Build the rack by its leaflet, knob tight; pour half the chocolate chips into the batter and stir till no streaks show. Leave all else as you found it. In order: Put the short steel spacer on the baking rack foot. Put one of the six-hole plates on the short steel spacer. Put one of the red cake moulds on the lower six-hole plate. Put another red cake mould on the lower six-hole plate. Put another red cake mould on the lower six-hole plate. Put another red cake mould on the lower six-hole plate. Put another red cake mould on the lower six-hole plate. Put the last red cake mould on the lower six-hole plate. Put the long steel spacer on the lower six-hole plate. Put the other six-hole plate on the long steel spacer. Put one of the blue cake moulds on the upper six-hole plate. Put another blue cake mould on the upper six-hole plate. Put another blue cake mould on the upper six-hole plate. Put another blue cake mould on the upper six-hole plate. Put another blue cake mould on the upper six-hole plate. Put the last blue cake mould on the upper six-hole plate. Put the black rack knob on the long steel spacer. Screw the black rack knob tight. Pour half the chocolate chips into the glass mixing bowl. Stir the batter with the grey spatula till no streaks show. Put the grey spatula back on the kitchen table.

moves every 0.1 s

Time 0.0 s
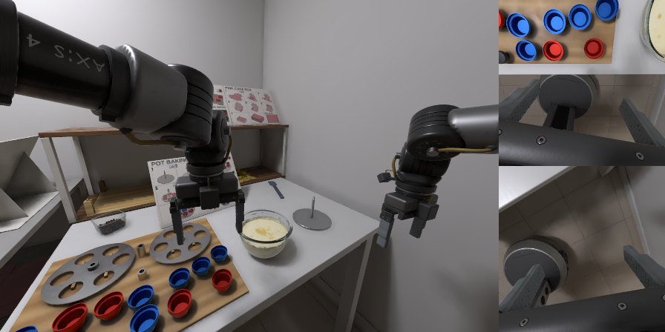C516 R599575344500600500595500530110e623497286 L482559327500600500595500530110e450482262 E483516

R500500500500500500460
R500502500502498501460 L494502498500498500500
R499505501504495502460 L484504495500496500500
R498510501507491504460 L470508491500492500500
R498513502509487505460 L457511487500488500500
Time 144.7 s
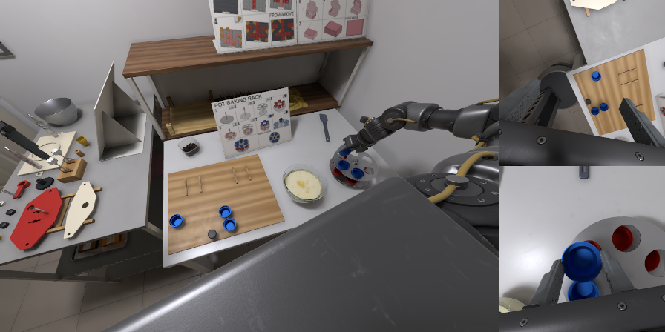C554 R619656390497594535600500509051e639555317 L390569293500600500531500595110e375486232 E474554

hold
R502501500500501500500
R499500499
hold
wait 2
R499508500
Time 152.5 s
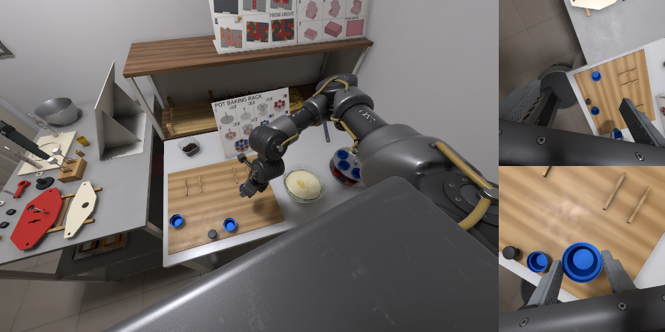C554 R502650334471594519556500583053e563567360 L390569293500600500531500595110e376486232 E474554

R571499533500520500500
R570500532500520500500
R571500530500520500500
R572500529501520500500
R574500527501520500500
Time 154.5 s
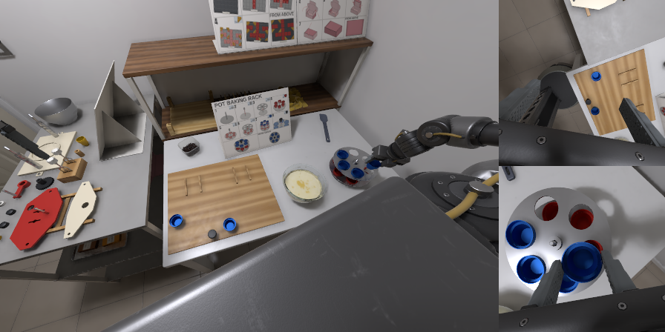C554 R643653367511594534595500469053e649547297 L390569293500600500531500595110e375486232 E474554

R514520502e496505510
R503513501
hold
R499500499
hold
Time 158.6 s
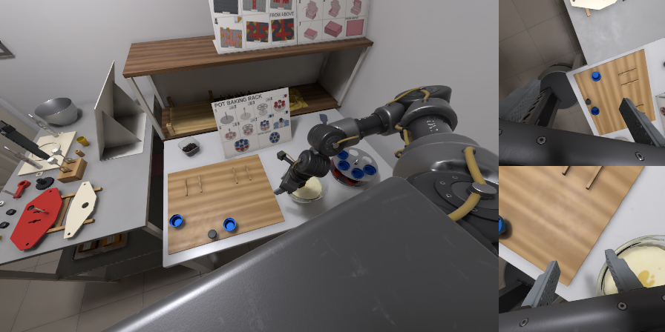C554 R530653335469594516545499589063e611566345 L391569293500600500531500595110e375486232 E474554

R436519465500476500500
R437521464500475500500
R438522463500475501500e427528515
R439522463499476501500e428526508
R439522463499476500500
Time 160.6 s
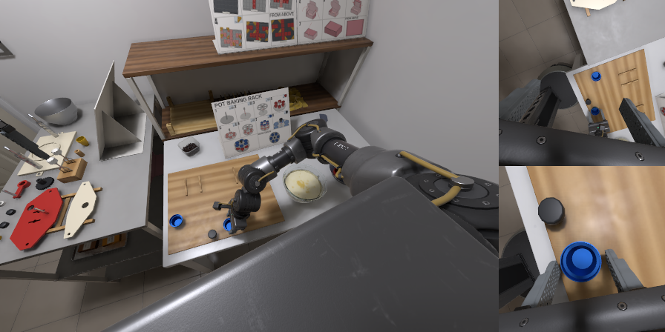C554 R482680307465594493481500598063e553596349 L390569293500600500531500595110e375486232 E474554

hold
hold
hold
R500500500500500500477
hold
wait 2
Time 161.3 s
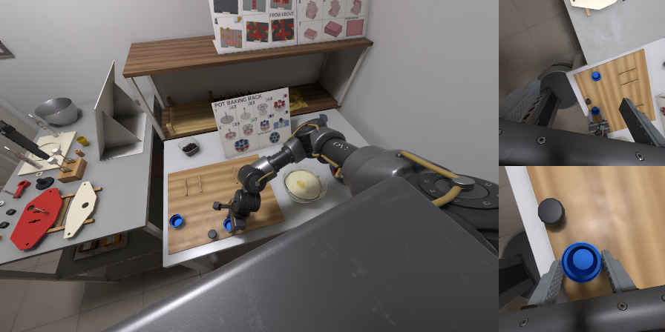C554 R481680307465594493481500598051e553596349 L390569293500600500531500595110e375486232 E474554

hold
hold
R501493500
R501482500
R501465501
R501449502
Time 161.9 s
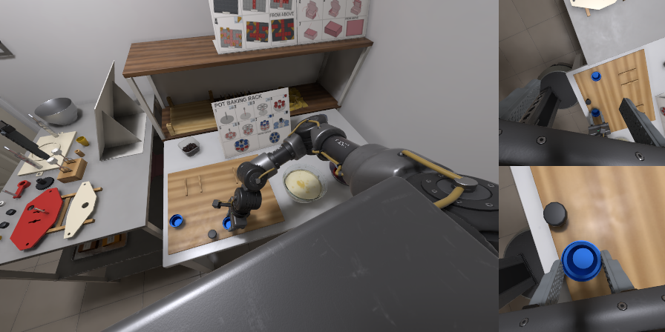C554 R482674307465593493481500598051e552592351 L390569293500600500531500595110e375486232 E474554

R509441508500503500500e494453520
R521442518500508499500
R536455530500515499500
R547471540500521499500
R555487545500525500500
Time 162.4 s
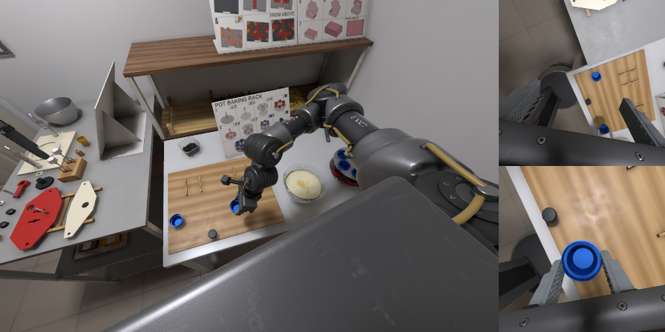C554 R494650317465594500498500600051e562572359 L391569293500600500531500595110e376485232 E474554

R558496548500526500500
R558500547500525500500e582488485
R556500547500524500500e576486479
R557500546500524500500e570486473
R559500545500525500500e565487469
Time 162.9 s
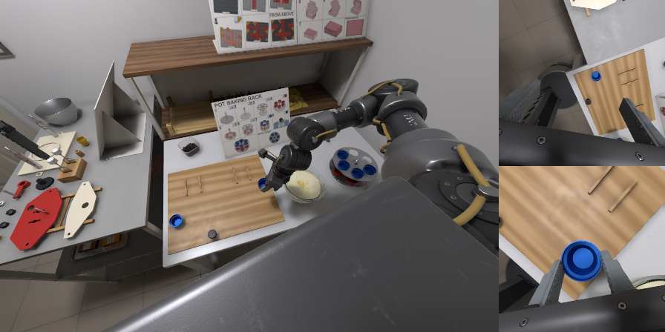C554 R521649340467594513539500592051e599566351 L390569293500600500531500595110e375486232 E474554

R560500543500525500500
R562500542501525500500
R562500540501525500500
R563500538500525500500
R564499537500525500500
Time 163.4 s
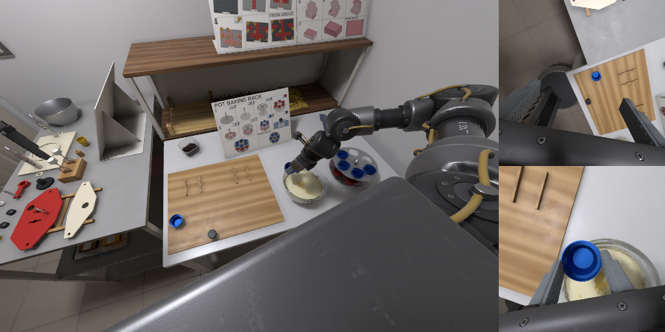C554 R550650360476594526573500568051e624560335 L390569293500600500531500595110e375486232 E474554

R565500535500524500500
R566500533501524499500
R568500531500525499500
R568500528500525500500
R569499526500525500500
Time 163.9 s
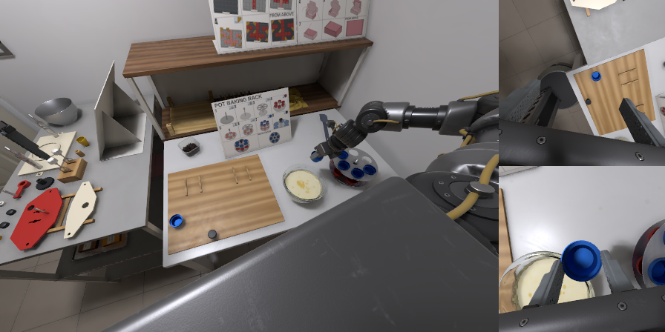C554 R582650376488594533594501533051e636555322 L390569293500600500531500595110e375486232 E474554

R570500525501524500500
R570500525501524499500
R570500524500524499500
R570499523500525499500
R568502522500524500500
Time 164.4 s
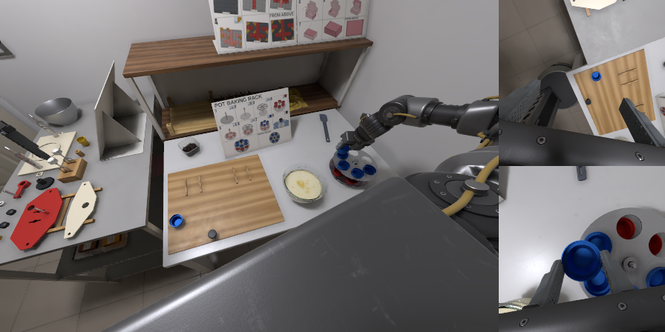C554 R617650388502594535600500492051e640553317 L390569293500600500531500595110e375486232 E474554

R563507521500523500500
R549514517500518499500
R529521510500510499500
R511520504e494505509
hold
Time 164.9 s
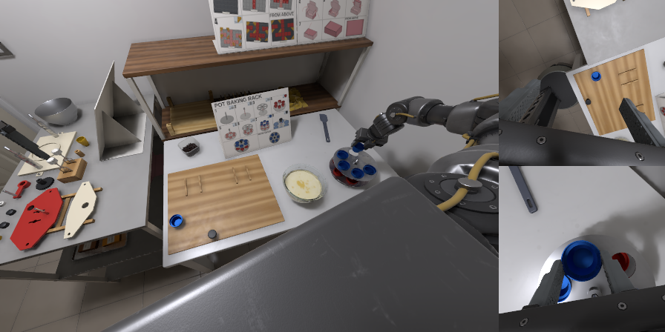C554 R637657395511594533595500468051e636557321 L390569293500600500531500595110e375486232 E474554

R498502500
hold
hold
R499509500
R499517500
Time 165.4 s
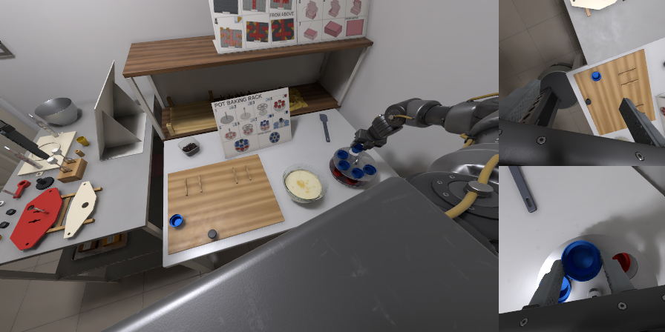C554 R637658395511594533595500469051e636557322 L390569293500600500531500595110e375485232 E474554

R499521500
R499519500
R499512500
hold
hold
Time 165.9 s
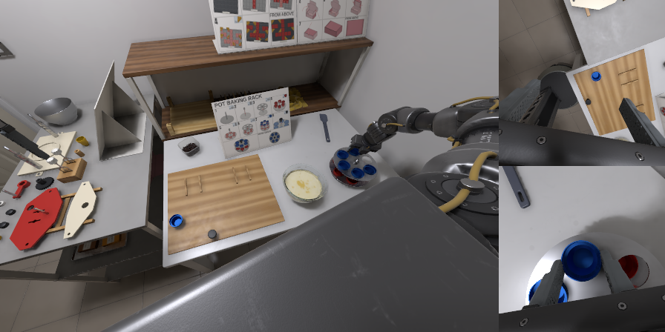C554 R637665395511594533595500469051e634560324 L390569293500600500531500595110e375485232 E474554

hold
R499500500500500500512
hold
hold
hold
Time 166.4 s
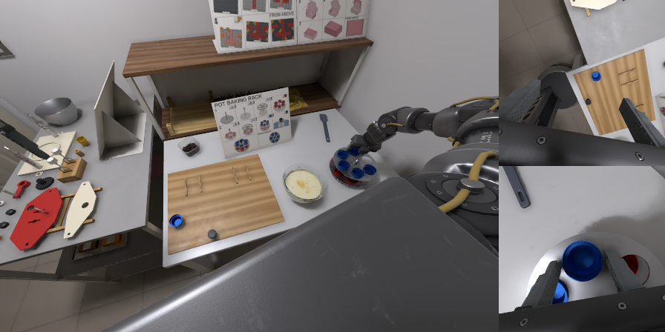C554 R636665395511594533595500469063e634560324 L390569293500600500531500595110e375485232 E474554

R499494499
R498483499
R485478494500496500500
R463483486500490500500
R443490479500484500500
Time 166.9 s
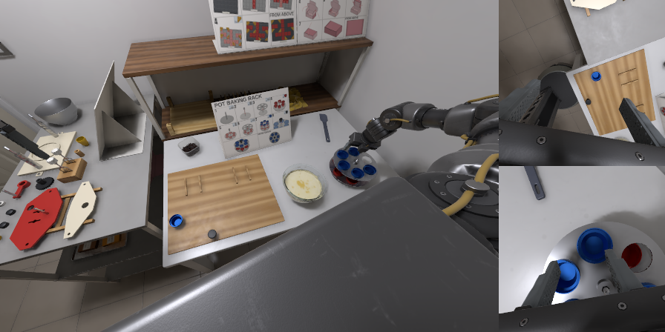C554 R627659392508594534597500477063e636557321 L390569293500600500531500595110e375485232 E474554

R433494476500481500500
R431495475500481500500
R431497474500481500500
R431496474500481500500
R431496474500481501500e489502515
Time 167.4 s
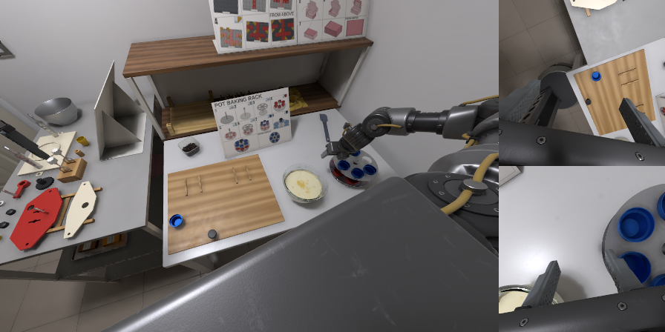C554 R594656379498593536600499508063e637556321 L390569293500600500531500595110e375485232 E474554

R431496474499480501500e486504518
R431496475500480500500e482506523
R431498474499481500500
R431498474500481500500
R432498474499481500500
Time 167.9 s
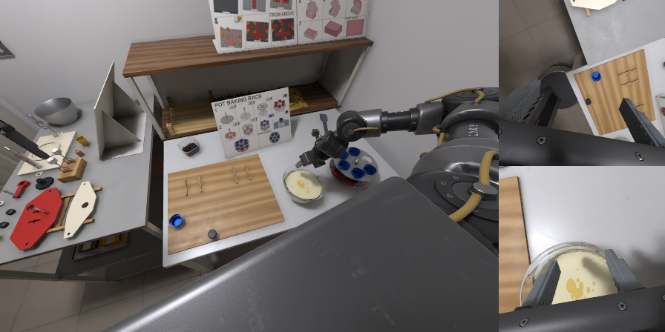C554 R561655366486593533592499540063e627560332 L390569293500600500531500595110e376485232 E474554

R431500473500480500500
R431500474500481501500e453512535
R431502473500481501500
R431502473500481500500
R432504473499481500500
